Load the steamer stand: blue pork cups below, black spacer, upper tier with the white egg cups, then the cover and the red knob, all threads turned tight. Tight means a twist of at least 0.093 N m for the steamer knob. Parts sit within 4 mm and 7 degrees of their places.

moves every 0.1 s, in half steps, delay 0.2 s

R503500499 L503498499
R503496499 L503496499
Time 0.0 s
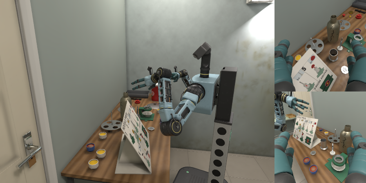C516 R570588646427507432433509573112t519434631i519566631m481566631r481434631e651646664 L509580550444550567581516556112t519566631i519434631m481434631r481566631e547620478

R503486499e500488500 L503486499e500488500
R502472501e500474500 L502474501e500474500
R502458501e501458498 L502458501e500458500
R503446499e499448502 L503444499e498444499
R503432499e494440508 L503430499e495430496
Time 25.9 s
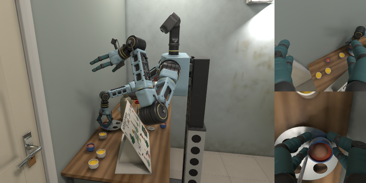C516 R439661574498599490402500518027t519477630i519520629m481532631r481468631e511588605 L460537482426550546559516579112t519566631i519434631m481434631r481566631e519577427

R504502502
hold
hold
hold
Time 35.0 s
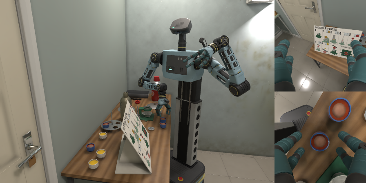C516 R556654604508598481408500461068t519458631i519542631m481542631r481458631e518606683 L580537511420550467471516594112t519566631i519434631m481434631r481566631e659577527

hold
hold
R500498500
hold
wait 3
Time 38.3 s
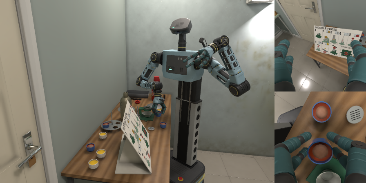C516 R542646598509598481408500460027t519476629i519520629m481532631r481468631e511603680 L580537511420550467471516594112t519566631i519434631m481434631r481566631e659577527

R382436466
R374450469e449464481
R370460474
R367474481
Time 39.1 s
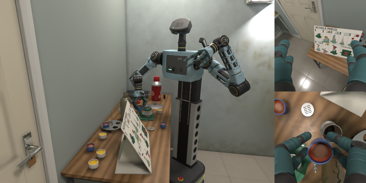C516 R502632589509598481409501459027t519476629i519520629m481532631r481468631e497593675 L580537512420550467471516594112t519566631i519434631m481434631r481566631e659577527

R368530473499498502500
R378540460499496502500
R385548448499494502500
R402556435499492502500
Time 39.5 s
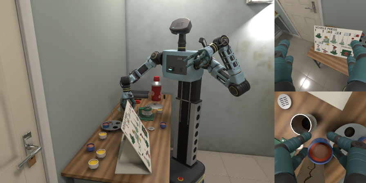C516 R480637585510598481409501458027t519476629i519520629m481532631r481468631e494590670 L580537512420550467471516594112t519566631i519434631m481434631r481566631e659577527

R415558428498490504500
R436554430498492504500
R456544440500492504500
R477528462
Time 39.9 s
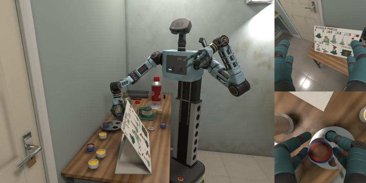C516 R465646575511598481411501454027t519476629i519520629m481532631r481468631e493588653 L580537512420550467471516594112t519566631i519434631m481434631r481566631e659577527

R491514481
hold
hold
hold
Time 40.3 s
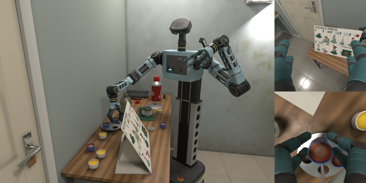C516 R462649569510598482412500452027t519476629i519520629m481532631r481468631e494586645 L580537511420550467471516594112t519566631i519434631m481434631r481566631e659577527

hold
R500514506
R497528512
R496540514
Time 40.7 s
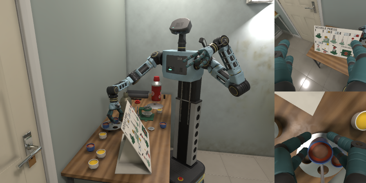C516 R462650569510598482412500452027t519476629i519520629m481532631r481468631e495586645 L580537512420550467471516594112t519566631i519434631m481434631r481566631e659577527

R496540509
R498534506
R501526503
R501516503
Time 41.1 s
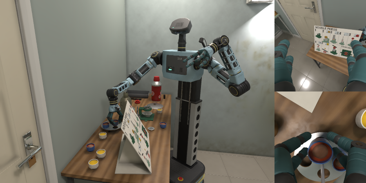C516 R461656571510598482412500452027t519476629i519520629m481532631r481468631e496588644 L580537512420550467471516594112t519566631i519434631m481434631r481566631e659577527

hold
hold
hold
R501502503
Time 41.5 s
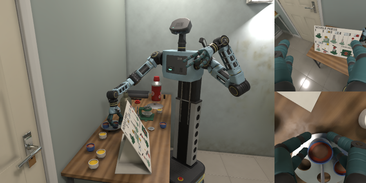C516 R461659571510598482412500452027t519476629i519520629m481532631r481468631e496588644 L580537512420550467471516594112t519566631i519434631m481434631r481566631e659577527

R502506501
R501510503
R501510503
R501508503
hold
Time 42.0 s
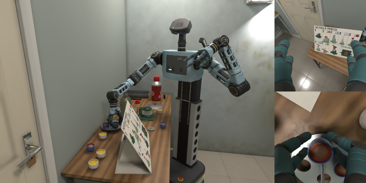C516 R461660571510598482412500452027t519476629i519520629m481532631r481468631e497588643 L580537512420550467471516594112t519566631i519434631m481434631r481566631e659577527

hold
hold
R501500503
R501504503
R501506503
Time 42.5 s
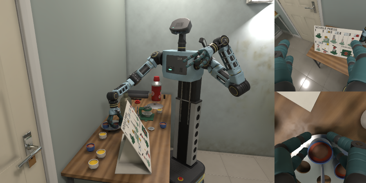C516 R461661571510598482412500452027t519476629i519520629m481532631r481468631e497588643 L580537512420550467471516594112t519566631i519434631m481434631r481566631e659577527

R501506503i500501500
Rt500496501i500506501m500493499r500507499
Rt500488502i500515502m500503500r500498500
Rt500483501i500521502m500509500r500491500
